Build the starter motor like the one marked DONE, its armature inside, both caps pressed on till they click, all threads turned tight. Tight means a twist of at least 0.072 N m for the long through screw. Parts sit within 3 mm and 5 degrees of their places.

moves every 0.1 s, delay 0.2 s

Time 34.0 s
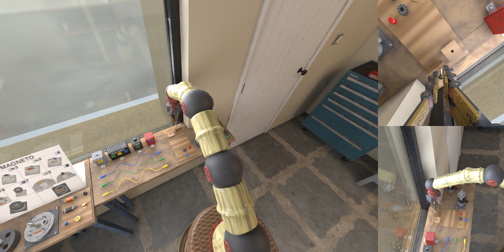C550 R473709435500600500401500517008e506590347

R501462500
R502464498
R506468495500501500500
R512471491500503500500
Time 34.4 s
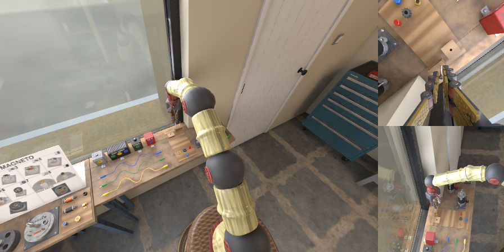C550 R473698435500600500401500517008e507583344

R524473483499506500500
R534474476499508500500
R540477471500510500500e519468483
R541479470500511500500
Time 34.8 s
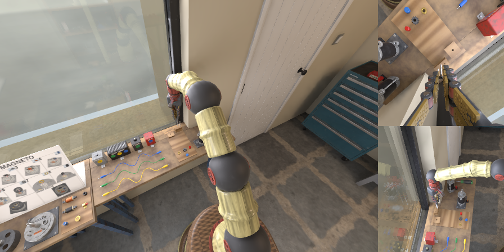C550 R480687430500600500403500523008e513571337

R541481470499511500500
R541486469498511499500
R541489470499511499500
R539492471500510499500
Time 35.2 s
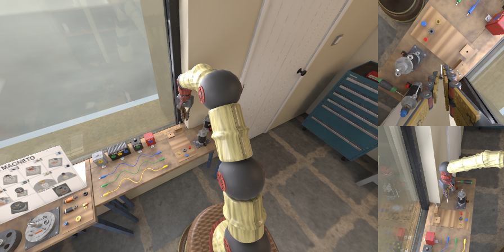C550 R496680418499600501407499538008e522558327

R532498476499507500500
R523503483499504500500
R512505492
hold
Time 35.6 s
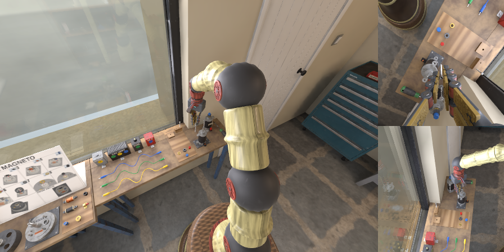C550 R510678408499600500413499549008e528552320

hold
hold
hold
hold
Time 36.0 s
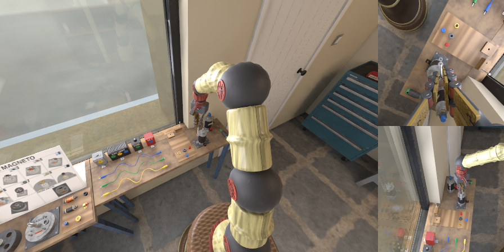C550 R512680406500600500413500550008e528552319

R501498499
R501498499
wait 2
R502503499
R503509499501500499500
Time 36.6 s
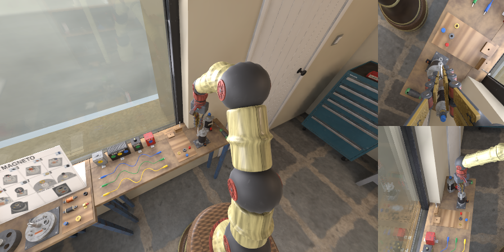C550 R512680406500600500413500550008e528552319

R502516499
R501520499
R501525499
R501527499
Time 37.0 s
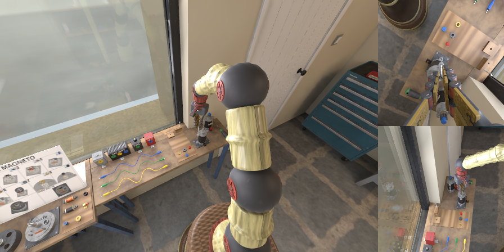C550 R513685406501600500413500550008e528554322

R501528499
R501527498
R501522499
R501515499
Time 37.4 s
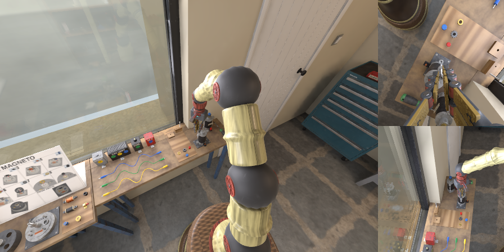C550 R513697406501600500413501550008e527560328

R501507499
hold
hold
R501499499
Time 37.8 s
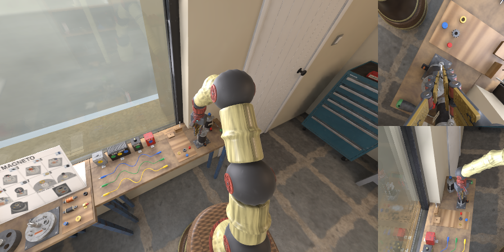C550 R513703406501600501413500550008e526562329

R501500500500500501500
R501502500
R501503499
R501503499
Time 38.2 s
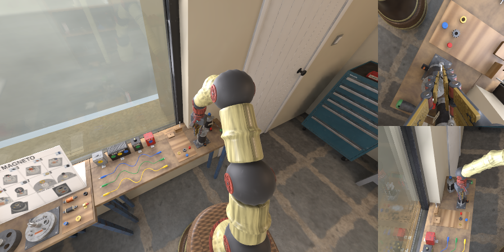C550 R513704406500600501413500550008e527562330

R501502499
hold
hold
R501498499500500500510
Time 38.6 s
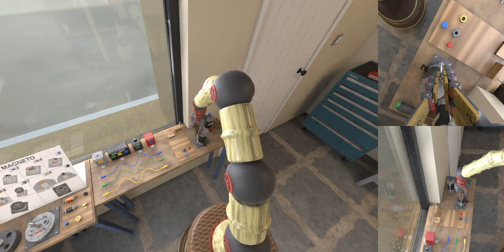C550 R513705406500600501413500550008e527563331

R501497499
hold
hold
hold
hold
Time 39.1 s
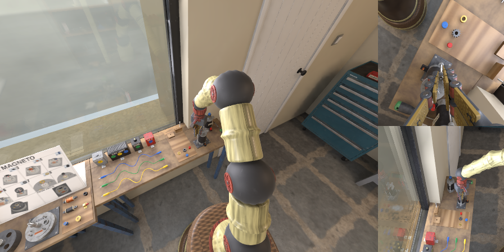C550 R513705406500600501413500550015e527563330

hold
hold
hold
R493488498500498500500
R484478499500495500503
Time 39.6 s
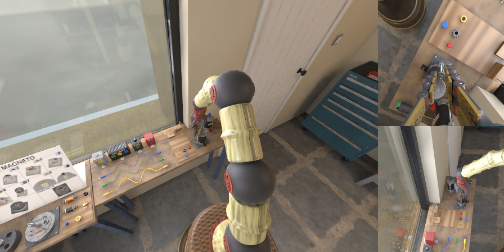C550 R513705406500600501413500550018e527563330

R472477508500490500500
R463485518499485500504
R461493527499482500500
R465497530500481500505
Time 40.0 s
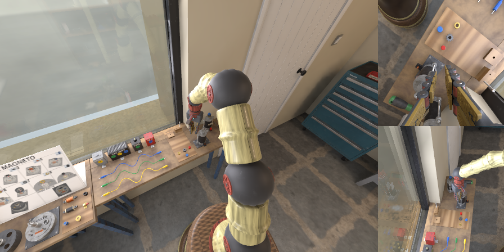C550 R502697410500600500407500537019e521562331

R470499530500481501500
R473500531501481501500
R474504535501481501500
R476507538501481501500
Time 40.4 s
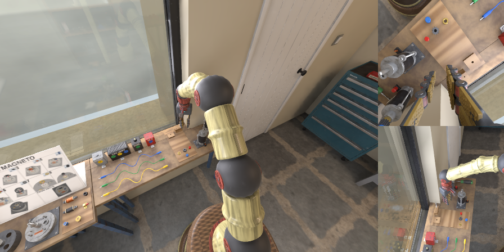C550 R488698423500600499401501510024e515572337

R485512535500485501500
R496513528500490501500
R502508515501495501500
R503501504
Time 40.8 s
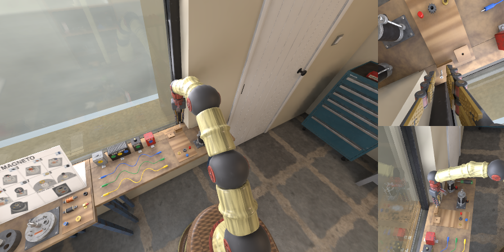C550 R481703437500600499401500488024e511587347

hold
hold
R500507498500500500497
R499516499500500500494
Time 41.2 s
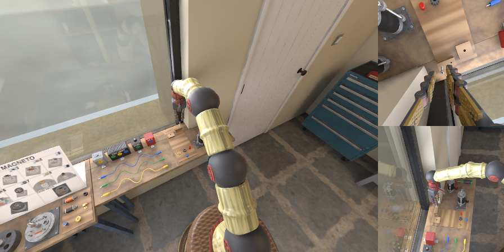C550 R481703439500600500401500486024e511588348

R500518498
R501511499
R502504498
hold
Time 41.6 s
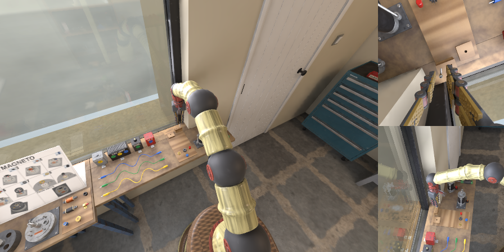C550 R481710438500600500401500486022e510591349

hold
R501498499500500500483
hold
hold
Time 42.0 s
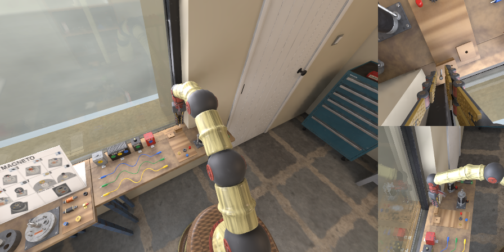C550 R481710438500600500401500486014e510591349

hold
hold
hold
hold
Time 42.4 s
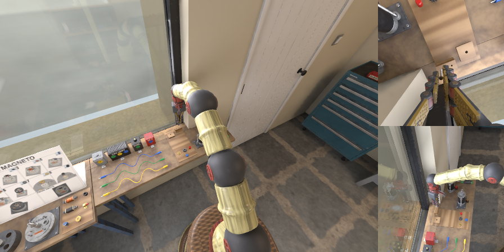C550 R481710438500600500401500486008e510591349

hold
R501484499
R501469499
R501460500
R502462496500499500500
R501462484500494500500
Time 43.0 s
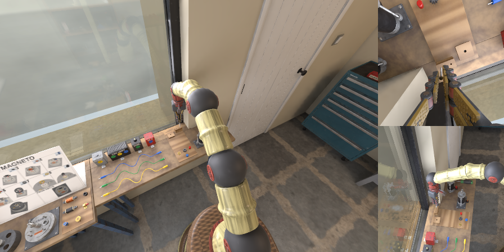C550 R481702438500600500401500486008e511586346

R502460470500486500500
R512458462500479500500
R523456461499473500500
R532459465499470500500
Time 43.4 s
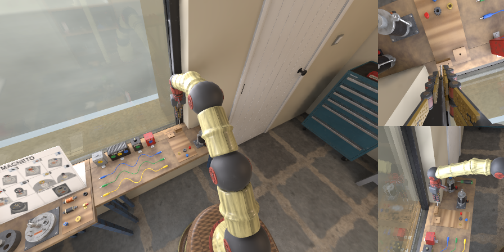C550 R481687430500600501404500473008e514570335

R537464470498468499500
R540469475498467499500
R543473479499467499500
R547478482499467500500
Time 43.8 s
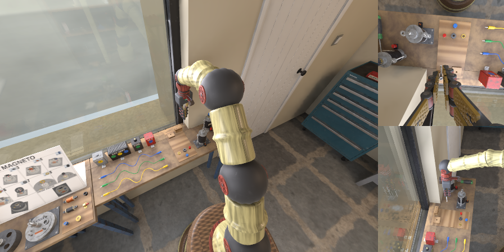C550 R494671417500600501425500434008e522555323

R551484484499467500500
R554496491499468499500
R554510499500470499500
R545526509500473499500
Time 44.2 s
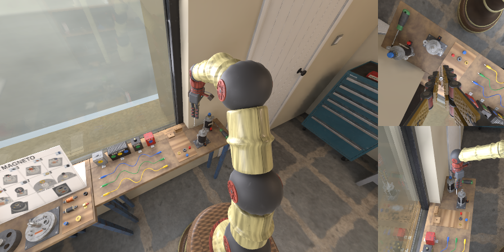C550 R513663410499600500464500407008e531549316

R534537514500477500500
R520534514500484499500
R510524510501490499500
R503510504
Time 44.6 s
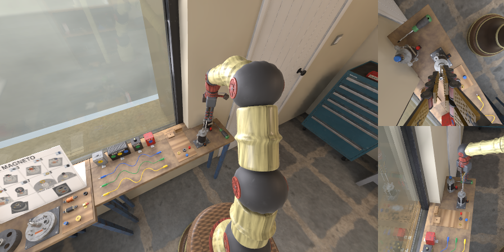C550 R530675414499600499500499400008e536555324

R501502499501499500500
hold
hold
hold
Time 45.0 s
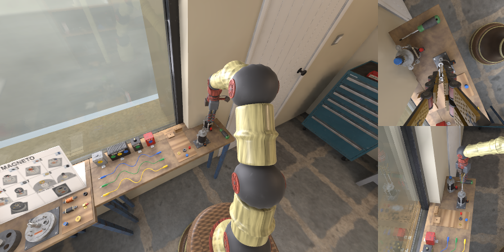C550 R532679416500600500506500400008e537556325

hold
R499498500
R498498500
R499499499
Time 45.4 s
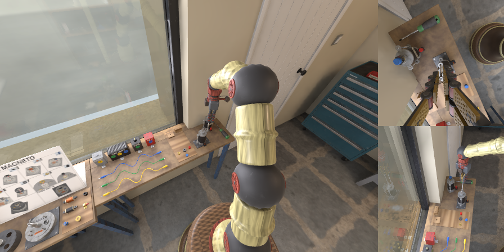C550 R532680416500600500506500400008e536556325

hold
hold
hold
R501503499
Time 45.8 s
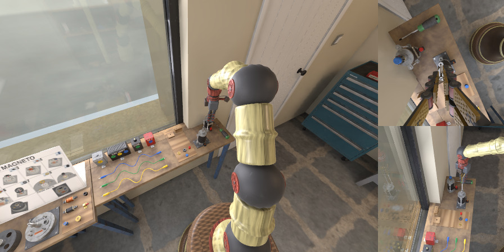C550 R531680416500600500506500400008e536556325

R501509500499500501500
R501516500
R500520500
R500525498
R500527497
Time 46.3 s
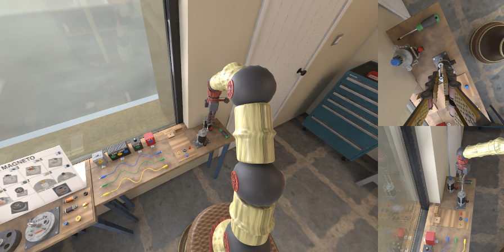C550 R532685417499600499506499400008e536560329

R500527498
R501526499
R501522499
R500516499
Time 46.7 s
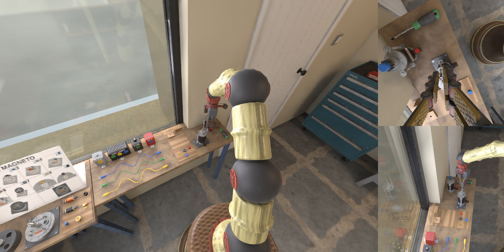C550 R532697416499600499506499400008e536565334

R500508499
hold
hold
hold
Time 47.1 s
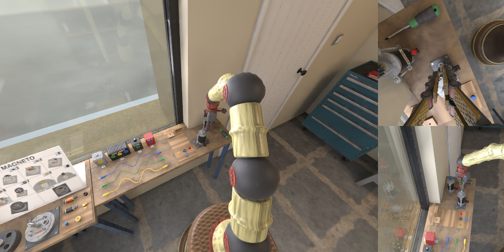C550 R532704416499600499506499400008e536567335

hold
hold
R500498498
hold
R500497498
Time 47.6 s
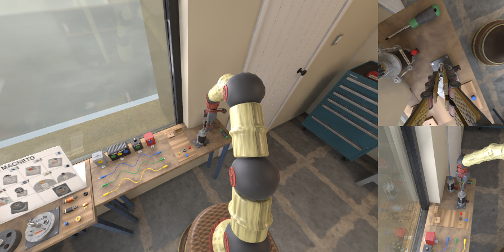C550 R532704416499600499506499400008e536567335

hold
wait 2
R501499499
R501500499501500500500
R501502499
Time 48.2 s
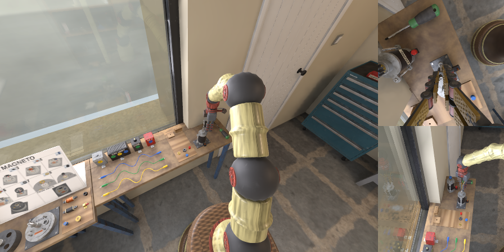C550 R532703416499600499506499400008e536567335

R500503499
R500503499
R500502499
hold
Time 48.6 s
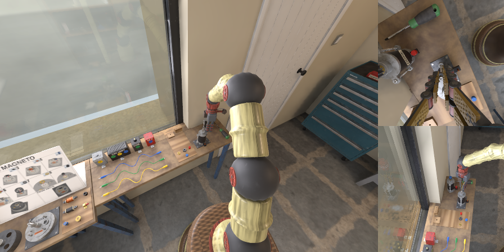C550 R532705416499600499506500400008e536568336

hold
R500499500500500500510
R500498500
hold
hold
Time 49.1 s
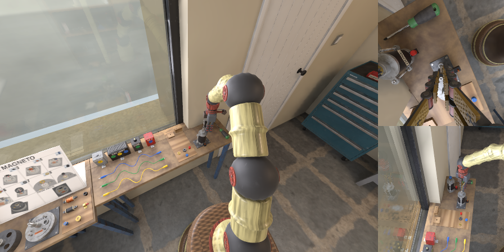C550 R532705416499600499506499400008e536568336

hold
hold
hold
hold
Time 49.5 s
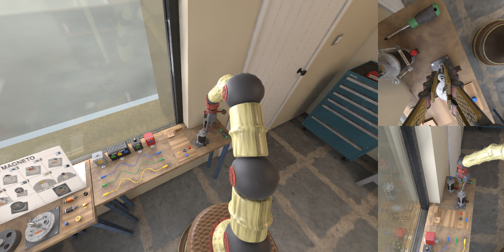C550 R532705416499600499506499400018e536568336

hold
R504488499500502500504
R510481501500506501515
R524486504501516502500
R536499505500526502524
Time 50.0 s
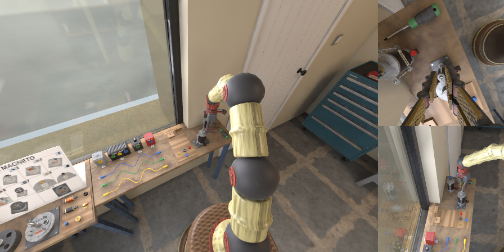C550 R533703416499600500504500400018e538566334

R540508507500531503500
R538511508501533503524
R535512507502534503500
R533512506502534502511
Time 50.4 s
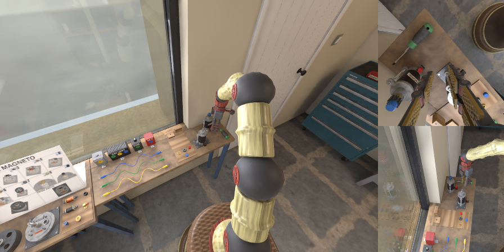C550 R547703419495600501467499406041e546569337

R533516506502534502500
R533519506503532501500
R529522506503527501500
R522522505502521500500
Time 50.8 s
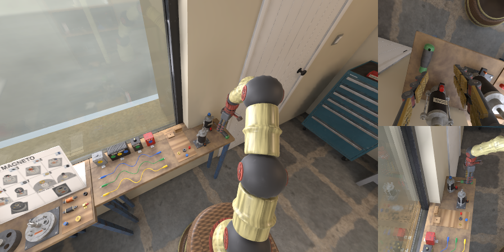C550 R561710423493600506425499434056e554573339

R512513503501512500500
R502504500
hold
Re499500505
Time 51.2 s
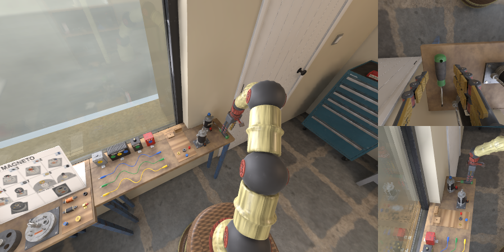C550 R569718424494599510411499455056e557578341

hold
hold
R499510501
R498521503500499500493
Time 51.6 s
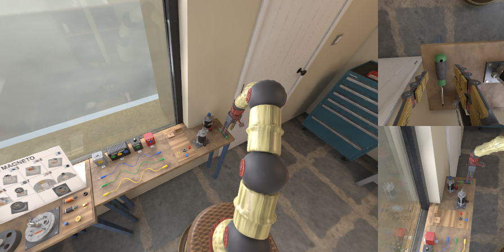C550 R569718425494599510411499455056e558577342

R498527502
R498524502501500500490
R498519501
R498514499
